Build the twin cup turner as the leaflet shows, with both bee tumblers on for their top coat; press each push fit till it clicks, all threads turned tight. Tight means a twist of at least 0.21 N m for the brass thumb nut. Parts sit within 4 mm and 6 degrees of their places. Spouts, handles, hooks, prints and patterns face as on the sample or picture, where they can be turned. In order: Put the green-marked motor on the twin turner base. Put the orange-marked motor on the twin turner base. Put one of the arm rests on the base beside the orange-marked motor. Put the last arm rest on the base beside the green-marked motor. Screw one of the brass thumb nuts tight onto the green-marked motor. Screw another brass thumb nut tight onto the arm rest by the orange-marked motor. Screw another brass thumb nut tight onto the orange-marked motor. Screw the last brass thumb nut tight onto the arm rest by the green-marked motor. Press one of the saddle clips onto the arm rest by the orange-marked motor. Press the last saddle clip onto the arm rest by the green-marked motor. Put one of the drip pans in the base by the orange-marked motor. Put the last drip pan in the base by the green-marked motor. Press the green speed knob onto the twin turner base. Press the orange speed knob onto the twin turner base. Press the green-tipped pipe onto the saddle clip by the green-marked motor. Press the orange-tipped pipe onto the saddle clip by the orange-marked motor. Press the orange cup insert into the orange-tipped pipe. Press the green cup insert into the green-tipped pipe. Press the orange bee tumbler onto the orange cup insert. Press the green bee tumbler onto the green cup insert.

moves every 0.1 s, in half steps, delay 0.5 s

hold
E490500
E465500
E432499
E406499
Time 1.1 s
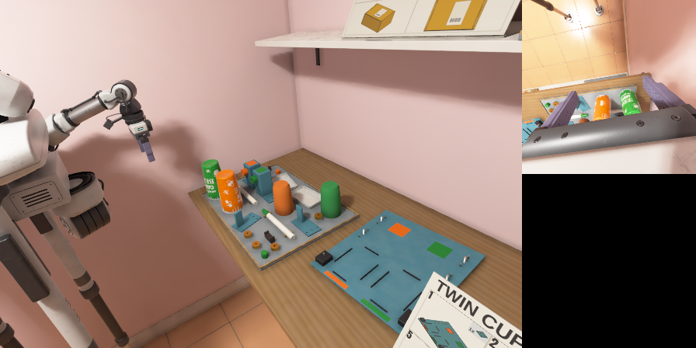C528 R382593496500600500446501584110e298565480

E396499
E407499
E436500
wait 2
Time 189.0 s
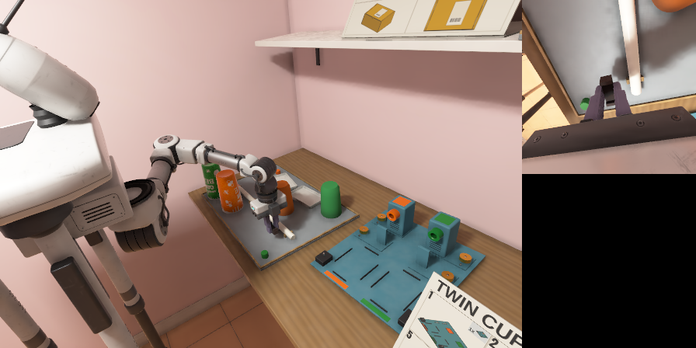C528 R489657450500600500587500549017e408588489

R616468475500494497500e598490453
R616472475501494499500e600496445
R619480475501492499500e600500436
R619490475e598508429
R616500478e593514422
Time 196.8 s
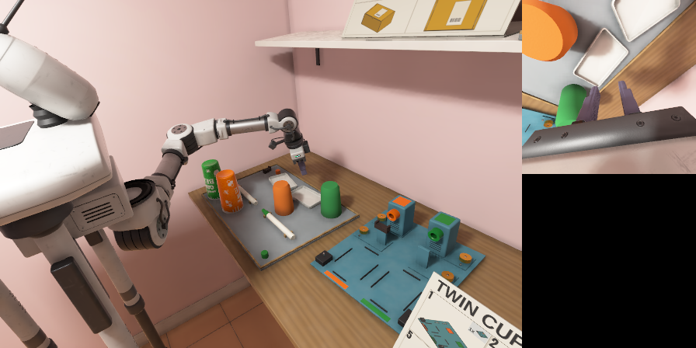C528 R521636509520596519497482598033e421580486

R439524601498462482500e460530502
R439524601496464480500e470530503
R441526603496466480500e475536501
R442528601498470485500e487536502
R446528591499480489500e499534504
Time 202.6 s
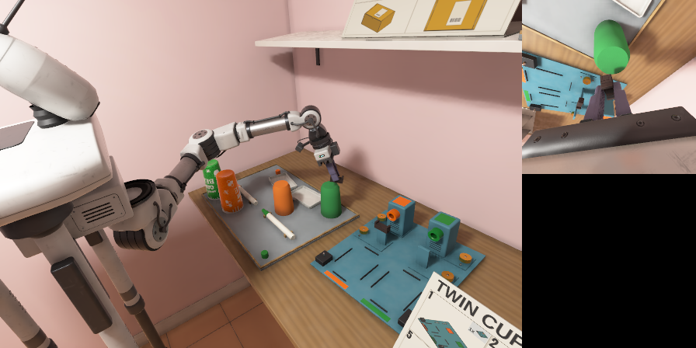C528 R548630471530595487533503594017e439586483

R566522396495534490500e569526449
R565526397495532490500e569524444
R565528397495528490500
R564528401497524492500
R556528410498516493500
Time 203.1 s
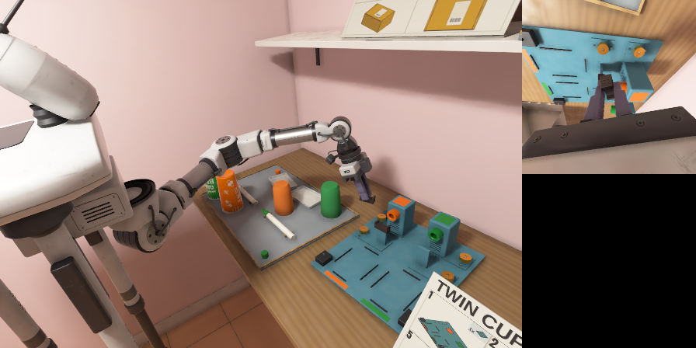C528 R566634442528592474561504579017e458591474

R548528425498508496500e546510439
R535526446500504497500e534506453
R525518463
R512512481
hold
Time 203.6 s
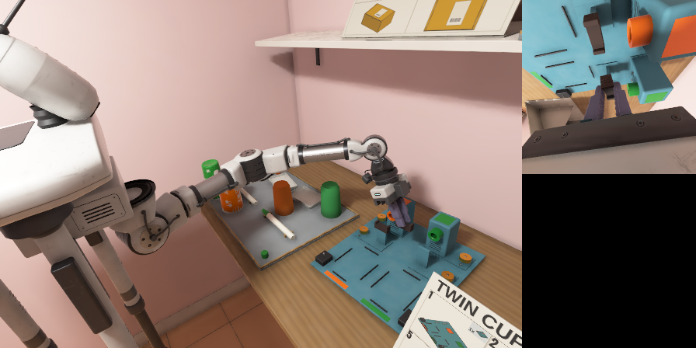C528 R583641415526589462580502560017e477598457

hold
hold
R500504500
R500508500
R500508500499500499500
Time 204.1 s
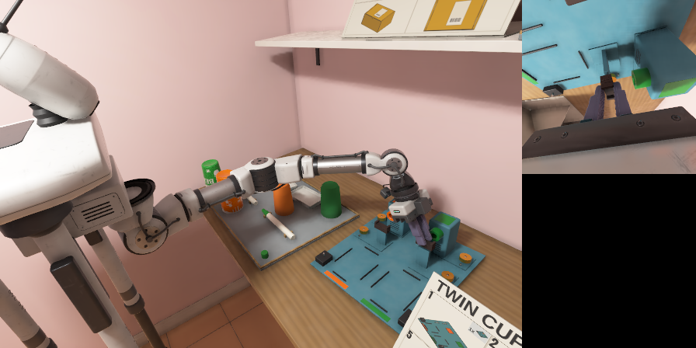C528 R590646404527588462582500558017e486601446

R499506501
R499506501
R500508500
R501508499
R500508500
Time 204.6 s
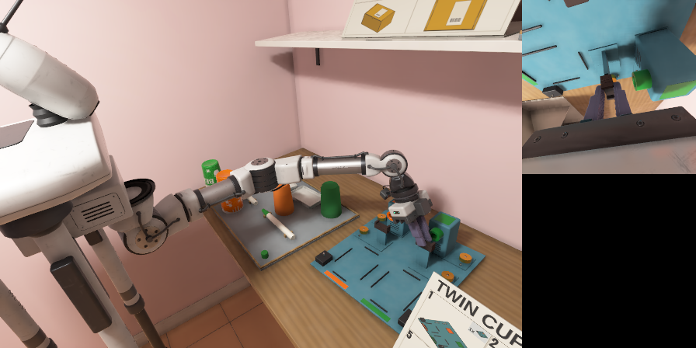C528 R590647404527588462582500558017e486601446

R500510500
R500512500
R500512500
R500512500
R500514500
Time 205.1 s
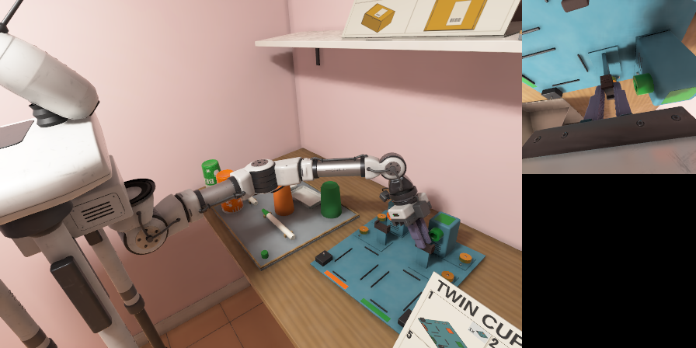C528 R590649404527588461582500558017e485603447

R500518500
R500522500
R500524500
R500528500
R500532500
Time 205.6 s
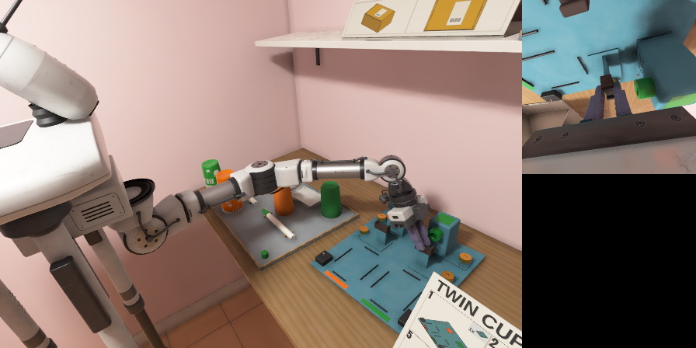C528 R590651404528588461581500558017e485604447

R501534499
R501538499
hold
R501540499
hold
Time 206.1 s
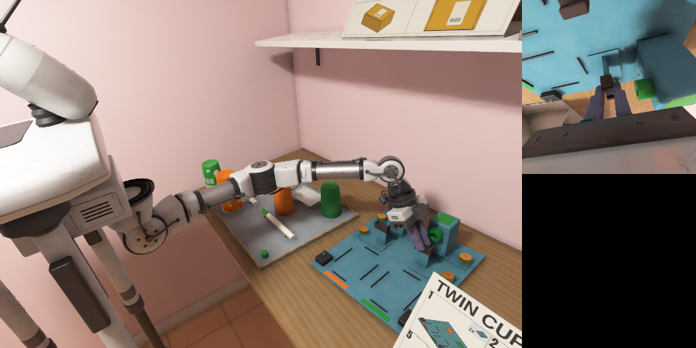C528 R590651404528587461581500558017e485605447

hold
R500520500500500503500
R500504500500500500516
R500500500e499492504
hold
R500498500
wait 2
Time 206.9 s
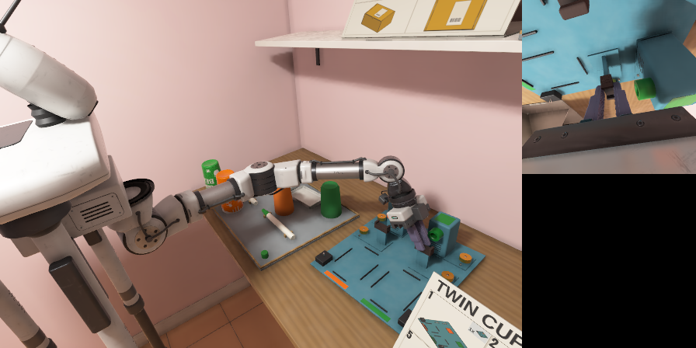C528 R590651404528587460581500558017e485605447

hold
hold
R497478503
R496454507
R490436520
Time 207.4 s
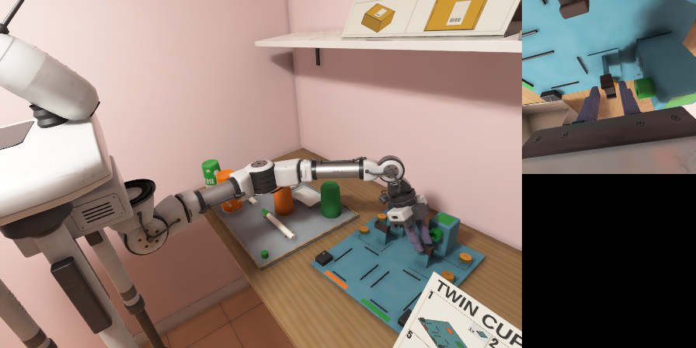C528 R590651404529587460581500558033e484604448

R479432535
R465442557503500503500e471464538
R452456578506500505507e459466549
R442474595510500509500e451474552
R437488604515500510526e449480551
R433498609516500512500e452484548
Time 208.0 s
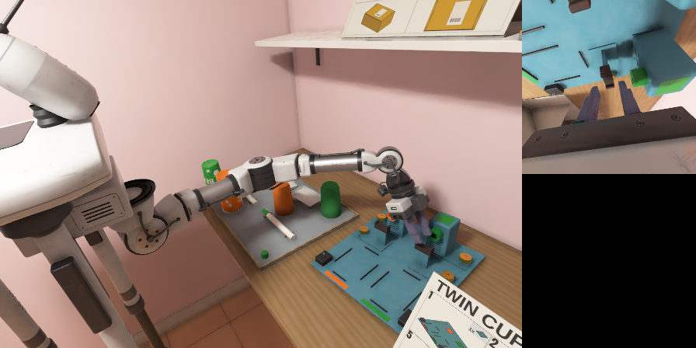C528 R589642406529587460582500558033e483600449

R430500609515502513526e450482544
R430498609518502513500e448478540
R430498609518500513523e452480535
R430502606518500513500e452482532
R428506608516500512512e449486533
